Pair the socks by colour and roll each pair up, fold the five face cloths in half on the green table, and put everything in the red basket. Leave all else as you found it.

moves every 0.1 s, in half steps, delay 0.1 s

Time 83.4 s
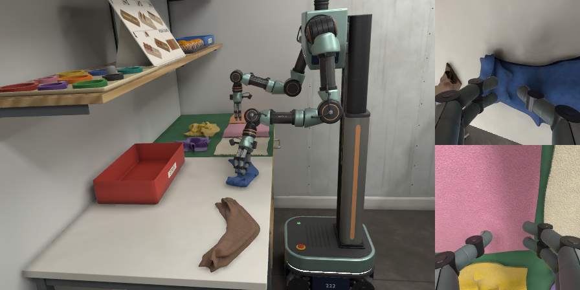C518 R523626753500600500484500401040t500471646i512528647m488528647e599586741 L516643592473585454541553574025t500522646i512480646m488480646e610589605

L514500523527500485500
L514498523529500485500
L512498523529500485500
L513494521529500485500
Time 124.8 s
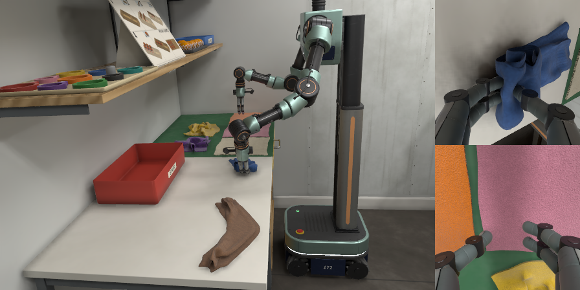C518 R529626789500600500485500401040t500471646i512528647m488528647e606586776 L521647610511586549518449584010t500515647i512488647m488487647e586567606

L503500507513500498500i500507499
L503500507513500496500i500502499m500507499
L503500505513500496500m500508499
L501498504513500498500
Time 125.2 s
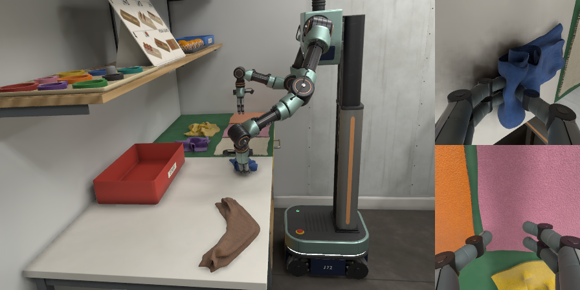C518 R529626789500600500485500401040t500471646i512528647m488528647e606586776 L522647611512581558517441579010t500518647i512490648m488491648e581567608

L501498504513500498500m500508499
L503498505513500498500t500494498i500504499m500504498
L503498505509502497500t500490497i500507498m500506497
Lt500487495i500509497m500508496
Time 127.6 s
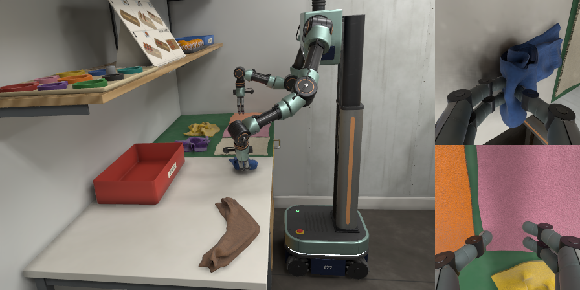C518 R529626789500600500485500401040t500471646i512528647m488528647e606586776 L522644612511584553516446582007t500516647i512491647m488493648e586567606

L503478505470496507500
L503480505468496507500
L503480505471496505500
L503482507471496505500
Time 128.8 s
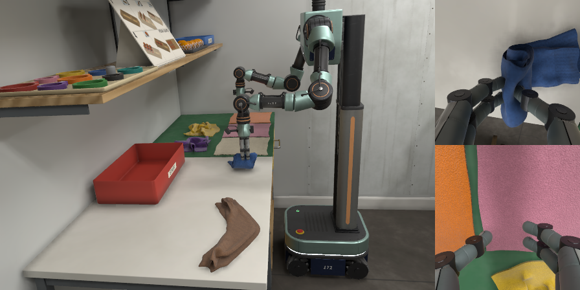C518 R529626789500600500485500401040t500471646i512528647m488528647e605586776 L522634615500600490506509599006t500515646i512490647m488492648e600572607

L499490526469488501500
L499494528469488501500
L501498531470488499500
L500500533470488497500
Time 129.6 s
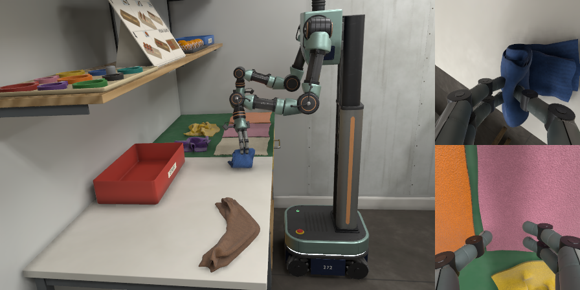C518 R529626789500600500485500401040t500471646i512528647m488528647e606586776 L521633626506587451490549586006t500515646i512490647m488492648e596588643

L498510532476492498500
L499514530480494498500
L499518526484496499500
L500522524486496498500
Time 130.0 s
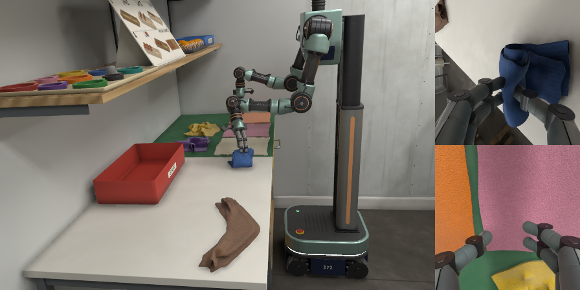C518 R529626789500600500485500401040t500471646i512528647m488528647e606586776 L520635633511578438486563577006t500515646i512490647m488492648e592588657

L500524520490496498500
L501522516492498501500
L502518513494498499500
L501512508496498499500
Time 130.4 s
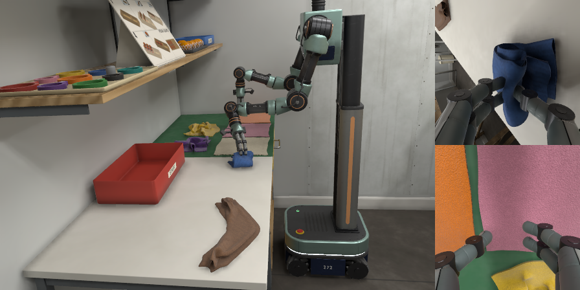C518 R529626789500600500485500401040t500471646i512528647m488528647e606586776 L520640638514571431485570570006t500515646i512490647m488492648e589587664

L501506504
L502502502498500500500
hold
hold
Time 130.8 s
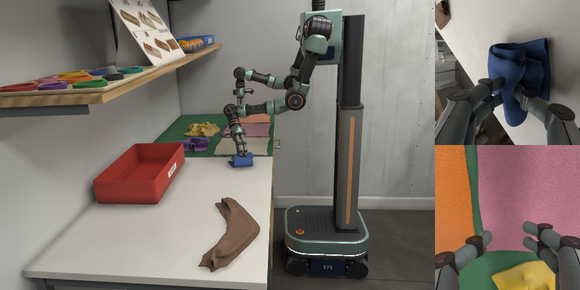C518 R529626789500600500485500401040t500471646i512528647m488528647e606586776 L520642639515569430485572568006t500515646i512490647m488492648e588586665

hold
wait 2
L503500496
hold
hold
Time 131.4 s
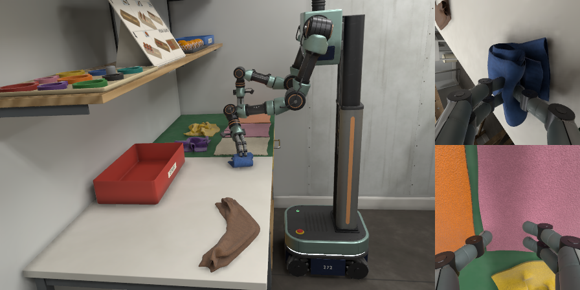C518 R529626789500600500485500401040t500471646i512528647m488528647e606586776 L520642639515569430485572568006t500515646i512490647m488492648e588586665

hold
L502496500502500500500t500491496i500507497m500508496
L502494502t500497498i500500498m500500498
L502492500502500500500t500504499i500492499m500491498
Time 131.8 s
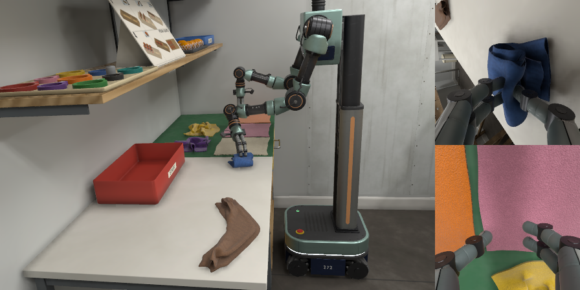C518 R529626789500600500485500401040t500471646i512528647m488528647e606586776 L520642639515570430485571568006t500514646i512490647m488492648e588586665

L502494502502500500500t500506500i500490500m500489499
L502496500t500507500i500490500m500489499
Li500495500m500493500
Lt500501500m500498500
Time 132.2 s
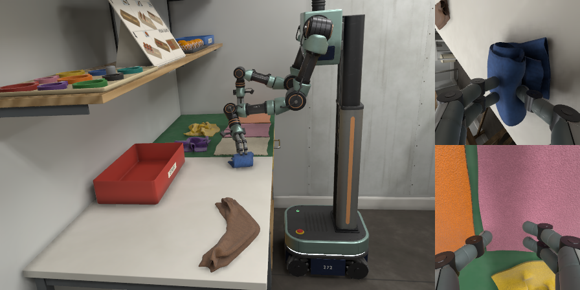C518 R529626789500600500485500401040t500471646i512528647m488528647e606586776 L520642639515571431485571569023t500521646i512480647m488481647e588586665

hold
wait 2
L501496504508500503500
L500496510513500504500
L499498516522500504500
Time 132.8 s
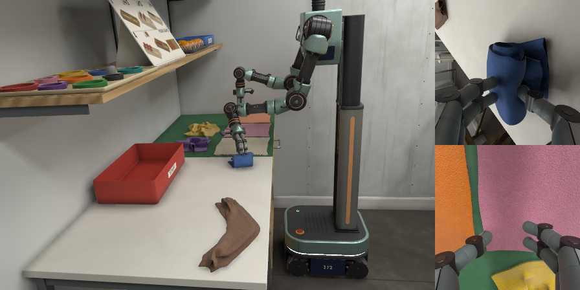C518 R529626789500600500485500401040t500471646i512528647m488528647e606586776 L520641639515572432484569570024t500521645i512480647m488480647e589586665

L496496520528500505500
L496494524531500508500
L495492526531500508500
L495488526531500508500
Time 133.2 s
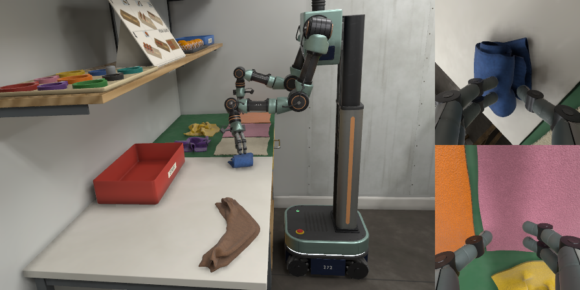C518 R529626789500600500485500401040t500471646i512528647m488528647e606586776 L519641645511585449481552583024t500521645i512479647m488480647e590587662

L496482522531500508500
L500478512532500506500
L502474502532500506500
L501466496533498508500
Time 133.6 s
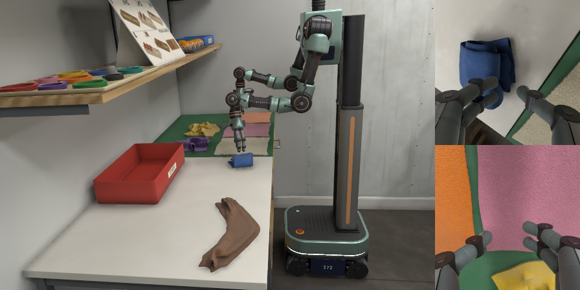C518 R529626789500600500485500401040t500471646i512528647m488528647e606586776 L518638649507595469480531593024t500521645i512479647m488480647e592588656

L503460494531500508500
L503462492528504505500
L504466491526510503500
L504472487522518502500
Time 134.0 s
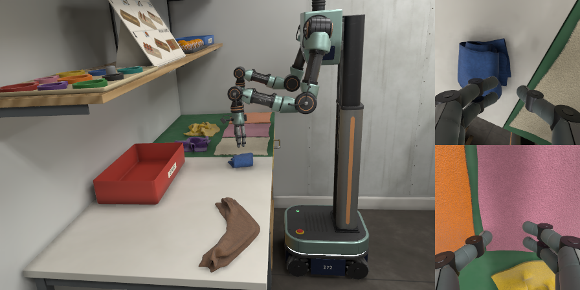C518 R529626789500600500485500401040t500471646i512528647m488528647e606586776 L518630648501600490480510598024t500521645i512479647m488480647e594587641

L508476479518526501500
L509480471514528500500
L508484467514526500500
L507488473512520502500
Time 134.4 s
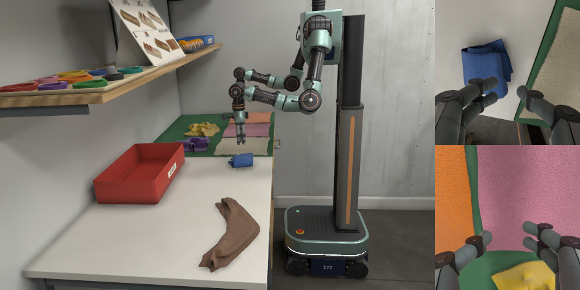C518 R529626789500600500485500401040t500471646i512528647m488528647e606586776 L519626644500600503498497600024t500521645i512479647m488480647e595583627

L505492483506514501500
hold
hold
L502498500
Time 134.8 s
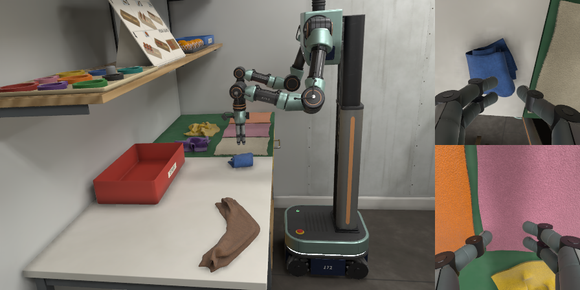C518 R529626789500600500485500401040t500471646i512528647m488528647e606586776 L519625640500600507507493600024t500521645i512479647m488480647e596579618

hold
hold
L504498501502500500500 B500502500
B499507500
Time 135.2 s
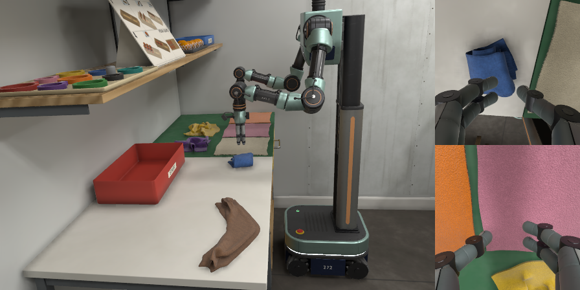C518 R529626789500600500485500401040t500471646i512528647m488528647e606586776 L519625640500600507507493600024t500521645i512479647m488480647e596579618

B498513500
B497518500
L501500494 B497522500
B496528501
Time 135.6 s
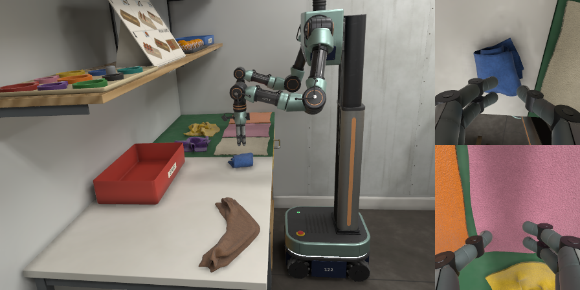C518 R529626785500600500485500401040t500471646i512528647m488528647e605586772 L519625636500600507507493600024t500521645i512479647m488480647e596579613

B495533501
B494537501
B494541500
B493546500
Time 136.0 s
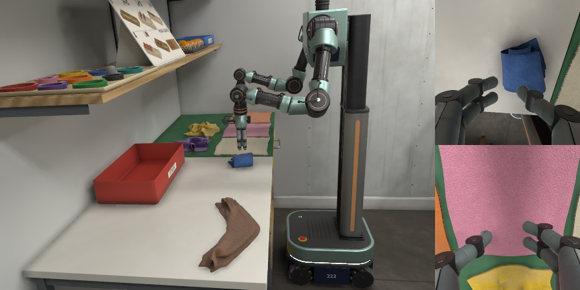C518 R529626769500600500485500401040t500471646i512528647m488528647e605586758 L519625620500600507506493600024t500521645i512479647m488480647e596579600

B492549501
B492553501
B492557501
B491561501
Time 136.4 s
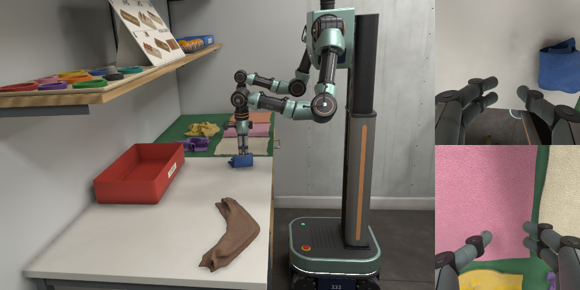C518 R528626747500600500485500401040t500471646i512528647m488528647e605586737 L519625598500600507506493600024t500521645i512479647m488480647e596579579

B490563501
B490566501
B490569501
B489571501
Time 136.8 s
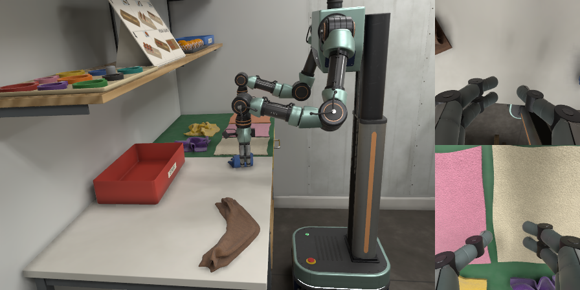C518 R528626719500600500486500401040t500471646i512528647m488528647e605586711 L519625570500600507506493600024t500521645i512479647m488480647e596579552

B489572501
B489573501
B489576501
B488577501
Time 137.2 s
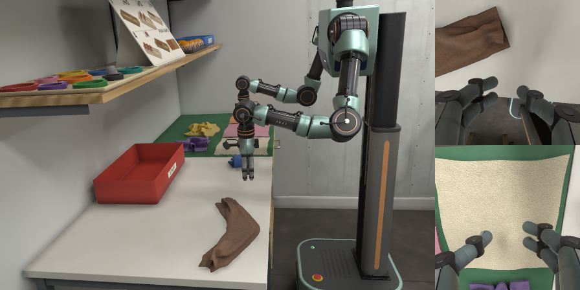C518 R528626687500600500486500401040t500471646i512528647m488528647e604586680 L519625539500600507506493600024t500521645i512479647m488480647e596579521

B488576501
B488577501
B489575501
B489574502
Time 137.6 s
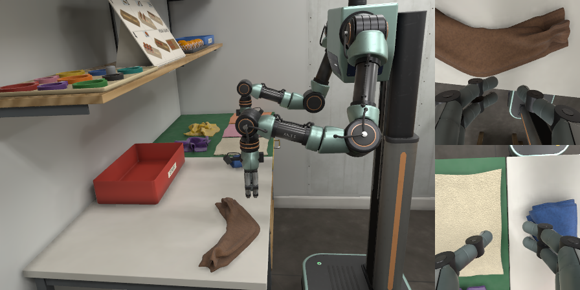C518 R527626654500600500486500401040t500471646i512528647m488528647e604586646 L520625505500600508505492600024t500521645i512479647m488480647e596579488

B489575502
B489572501
B489570501
B489570501
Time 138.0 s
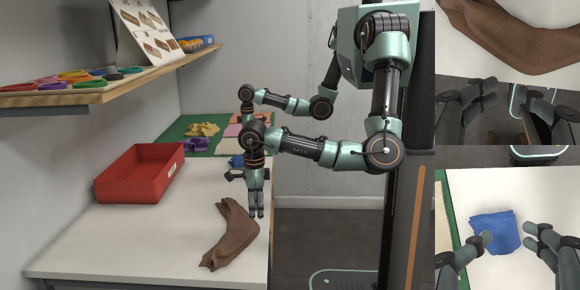C518 R527626626500600500486500401040t500471646i512528647m488528647e604586615 L520625477500600508505492600024t500521645i512479647m488480647e597579456

B490567501
B491563501
B491560501
B492557501
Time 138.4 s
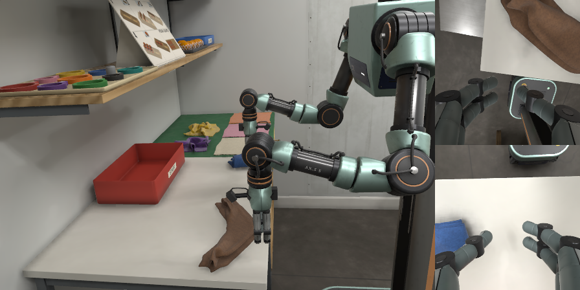C518 R527626596500600500487500401040t500471646i512528647m488528647e604586586 L520625448500600508505492600024t500521645i512479647m488480647e597579427

B492554501
B492549500
B493547500
B494543501
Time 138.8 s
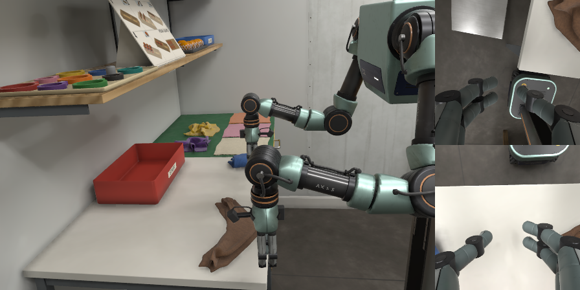C518 R527626571500600500487500401040t500471646i512528647m488528647e604586563 L521625422500600508504492600024t500521645i512479647m488480647e598579404

B494538501
B495532500
B496528500
B497523501
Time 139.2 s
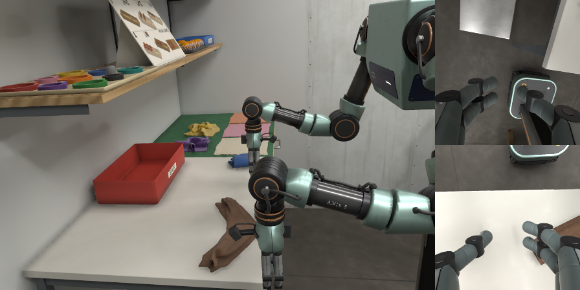C518 R527626554500600500487500401040t500471646i512528647m488528647e604586546 L521625406500600508504492600024t500521645i512479647m488480647e598579387

B497518501
B498513500
B499508500
hold
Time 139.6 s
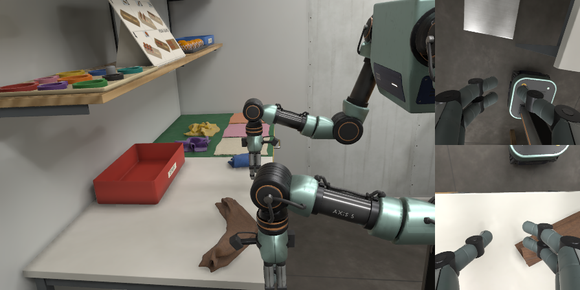C518 R527626548500600500487500401040t500471646i512528647m488528647e604586538 L521625399500600508504492600024t500521645i512479647m488480647e598579379

hold
Rt500501500i500499500m500499500 L501498504t500501500m500499500
R500498500t500510500i500490500m500491500 L499498508500502500500t500502500i500499500m500498500
R496498497t500512500i500488500m500488500 L493498515500504500500
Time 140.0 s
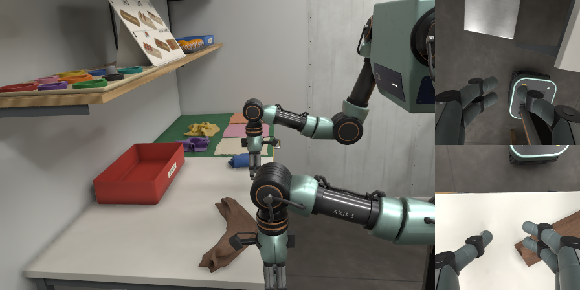C518 R527626547500600500487500401039t500472646i512527647m488528647e604586537 L521625399500600507504493600025t500521645i512479647m488480647e598579378

R488500498t500513500i500488500m500488500 L485498530502506500500
R482500499498498500500t500503499i500497499m500498499 L477498547502508500500i500499500
R476502498t500511496i500491497m500492497 L469500561502512500500
R474504497498498502500t500501500i500498500m500498500 L465502569502516498500
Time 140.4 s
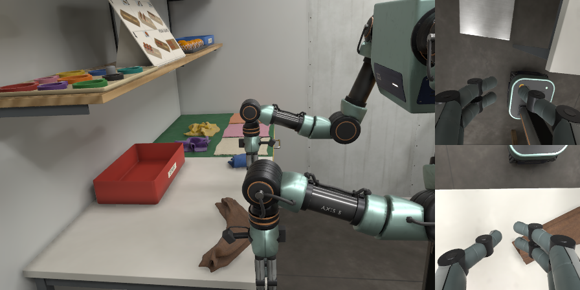C518 R524626546500600500488500401015t500484646i512516647m488517646e601585537 L518625404500600509508491599027t500523645i512479647m488478647e594582386

R474504495496498501500t500510497i500492498m500492498 L463502569502516498500
R475506493496498501500t500515493i500488495m500488496 L464502567502516500500
R473506493498498502500t500499501i500501501m500501501 L465504569502518500500
R473508491498498502500t500503500i500497500m500497500 L465506569504518501500
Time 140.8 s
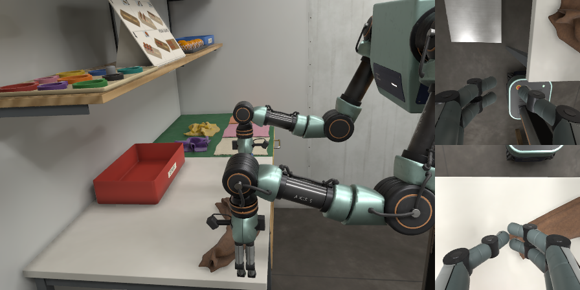C518 R518628545500600497489497401000t500497641i512506643m488507643e596583537 L509626420503599510521489597028t500523645i512478647m488478647e586584402

R473508491496498501500t500491505i500506503m500505503 L463508569504518501500
R473510491496498501500 L463510569504520499500
R471510493496498501500 L465512569504520499500
R471512491498496502500 L466514565504520501500
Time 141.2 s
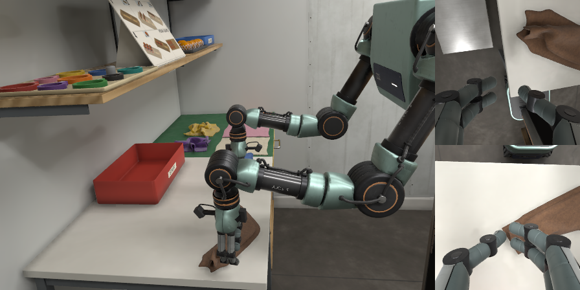C518 R511630544500600495491495401005t500489645i512511646m488511646e591581537 L501629435506599513535486593028t500523645i512478647m488478647e577582417

R472516489 L466518565502522502500
R472518487502496500500t500499500 L468520565500522502500
R470522487504496501500 L470528564495522503500
R472526487506496501500 L471534558493520505500
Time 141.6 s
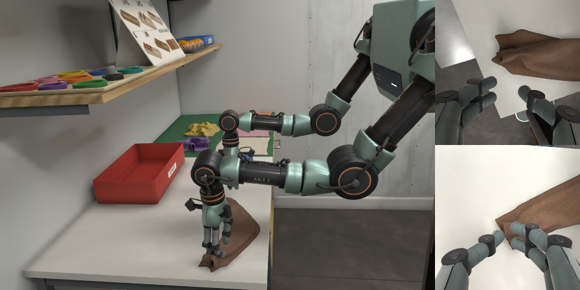C518 R505634541500600495494495400008t500487646i512512646m488512646e585577536 L493633449507599512549486586028t500523645i512478647m488478647e569576427

R478526486506498501500 L477534549495516505500
R484522489506498501500 L483528536497514506500
R491516492504498501500 L492520521497510504500
R495508493504498501500 L496512511498506502500
